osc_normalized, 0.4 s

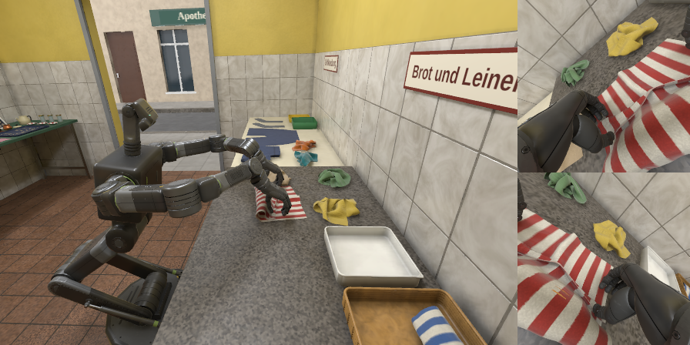R 650 -114 32, 0 0 -100, 100 1 0, 31, tips 15 24 125, 21 70 125, 4 70 125, -13 71 122, -28 72 109. L 648 108 32, 0 0 -100, -100 -1 0, 32, tips 15 -24 124, 21 -70 125, 4 -70 125, -12 -71 122, -28 -73 109. Base. Camera 564 -1005 604, 1 91 -41, 100 -3 -3

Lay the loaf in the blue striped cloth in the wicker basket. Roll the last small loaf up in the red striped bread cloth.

[0.077, -0.003, 0.187, 0.000, 0.000, 0.000, -0.14, 0.000, -0.062, 0.004, 0.000, 0.064, 0.000, 0.000, 0.065, 0.000, 0.000, 0.065, 0.000, 0.000, 0.066, 0.001, 0.056, -0.004, 0.166, -0.013, 0.001, -0.013, -0.15, 0.000, 0.052, 0.000, 0.000, -0.054, 0.000, 0.000, -0.055, 0.000, 0.000, -0.055, 0.000, 0.000, -0.055, 0.000, 0.000, 0.000, 0.000]
